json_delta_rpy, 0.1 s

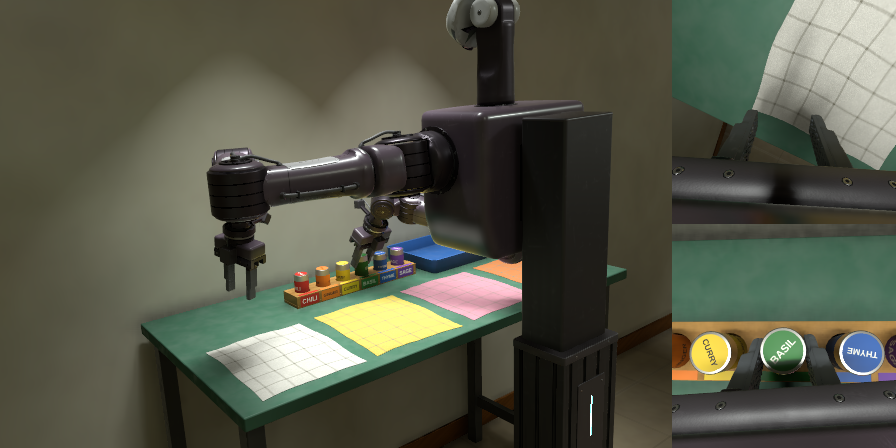R 625 -65 893, 50 5 -87, 9 -100 0, 39. L 429 404 973, 17 0 -99, -93 -33 -16, 52. Base. Camera -772 928 1412, 81 -53 -23, -56 -83 -6

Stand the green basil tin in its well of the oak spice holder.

{"right": {"position": {"x": 0.0, "y": -0.1, "z": -2.7}, "grip": 0.30}}
